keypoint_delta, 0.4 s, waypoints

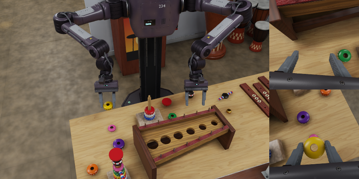R -175 935 845, 1 87 -49, -100 0 -1, 49. L 265 982 883, -1 88 -47, -100 0 2, 72. Base. Camera 1085, -3 70 71, 100 5 0

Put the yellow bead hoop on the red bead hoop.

R624436509500500509527499496 L500500500 B500500500
